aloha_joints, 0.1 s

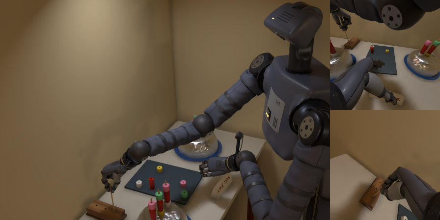R joints 46 4 -41 64 -5 -72 66, 708 -101 956, 16 4 -99, 88 -46 12, 0, tips 16 41 124, 16 56 126, 5 53 124, -10 40 66, -21 39 60. L joints 22 11 -87 111 -11 -58 100, 271 -198 926, -15 -65 -75, -98 22 0, 96, tips 15 12 123, 21 -106 124, 4 -106 125, -13 -107 122, -28 -104 102. Torso joints 827. Camera 559 1065 1907, -6 -88 -48, -99 11 -7
[0.392, 0.200, -1.513, 1.940, -0.192, -1.016, 1.747, 1.00, 0.015, 0.012, 0.123, 0.021, -0.106, 0.124, 0.004, -0.106, 0.125, -0.013, -0.107, 0.122, -0.028, -0.104, 0.102, 0.796, 0.077, -0.713, 1.110, -0.095, -1.262, 1.153, 0.00, 0.016, 0.041, 0.124, 0.016, 0.056, 0.126, 0.005, 0.053, 0.124, -0.010, 0.040, 0.066, -0.021, 0.039, 0.060, 0.827]

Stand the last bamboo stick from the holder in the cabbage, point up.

[0.392, 0.200, -1.513, 1.940, -0.192, -1.017, 1.747, 1.00, 0.015, 0.012, 0.123, 0.021, -0.106, 0.124, 0.004, -0.106, 0.125, -0.013, -0.107, 0.122, -0.028, -0.104, 0.102, 0.815, 0.085, -0.695, 1.163, -0.076, -1.323, 1.121, 0.00, 0.016, 0.043, 0.123, 0.016, 0.056, 0.125, 0.005, 0.051, 0.124, -0.010, 0.040, 0.067, -0.021, 0.039, 0.060, 0.827]
